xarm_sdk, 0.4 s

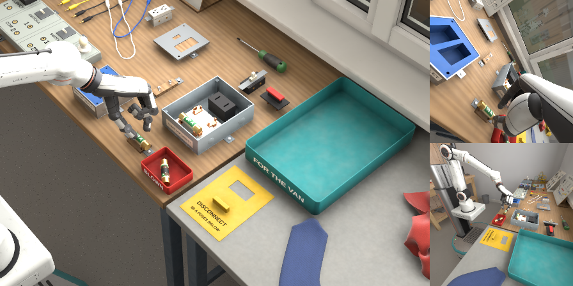R 537 -10 64, -1 -43 -90, 100 -4 1, 8, tips 21 45 177, 22 87 178, 9 62 106, -14 57 94, -30 56 85. Base. Camera -127 -1044 1394, 44 49 -75, 75 -67 0
arm.set_servo_cartesian([536.8, -9.9, 64.4, 179.6, 25.5, 87.4])
arm.set_gripper_position(51)
arm.move_thumb(21.5, 45.2, 176.7)
arm.move_index(22.1, 87.1, 178.0)
arm.move_middle(9.1, 62.3, 105.9)
arm.move_ring(-14.2, 57.4, 94.2)
arm.move_little(-30.0, 55.6, 85.1)
base.move(0.0, 0.0, 0.0)

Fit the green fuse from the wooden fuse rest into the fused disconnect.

arm.set_servo_cartesian([537.3, -1.0, 63.8, 179.7, 24.7, 89.5])
arm.move_thumb(21.5, 45.1, 176.7)
arm.move_index(21.4, 87.6, 178.2)
arm.move_middle(9.1, 62.2, 105.9)
arm.move_ring(-14.2, 57.3, 94.3)
arm.move_little(-29.6, 55.7, 85.2)
base.move(0.1, 0.1, 0.0)
